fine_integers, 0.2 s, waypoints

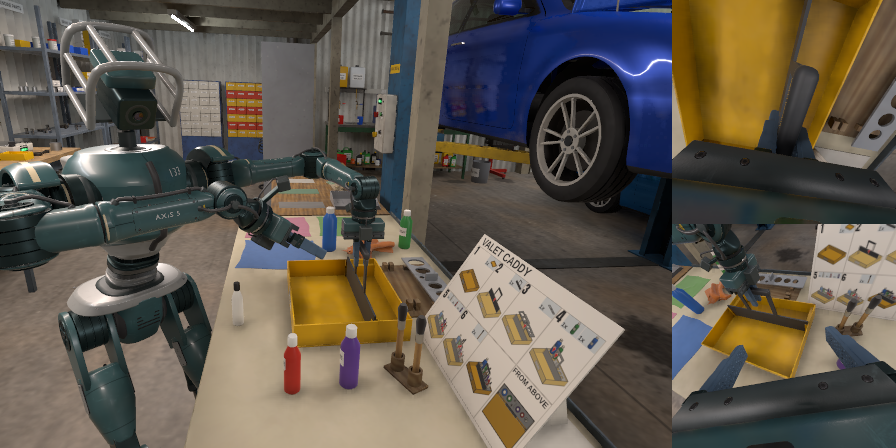R 468 147 271, 18 80 -58, 98 -22 0, 110. L 434 414 137, 1 -1 -100, 66 75 0, 16. Base. Camera 1032 -444 588, -60 74 -31, 77 64 4
46764,14733,27094,-18506,-14887,-9601,11000,43432,41351,13745,11107,29268,-52,1587,0,0,0

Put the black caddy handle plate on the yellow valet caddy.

46937,14875,26982,-18524,-14892,-9570,11000,43334,41513,14145,11023,29431,-94,3793,6,-2,1
